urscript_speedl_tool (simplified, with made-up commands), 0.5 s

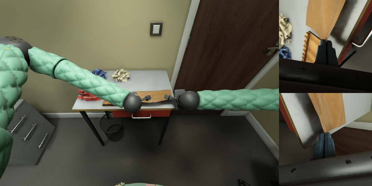R 222 565 484, -5 74 67, -5 -67 74, 1. L -42 564 466, -4 74 67, 5 67 -74, 2. Base. Head 0 46. Camera 1418, 0 72 69, 100 0 0

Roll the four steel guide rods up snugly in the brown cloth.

right: speedl(in_tool([0.000, 0.000, 0.000, 0.00, 0.00, 0.00]), a=5)
right: rq_move(255)
left: speedl(in_tool([0.000, 0.000, 0.000, 0.00, 0.00, 0.00]), a=5)
left: rq_move(255)
set_base([0.000, 0.000, 0.000])
set_head([0.00, 0.00])
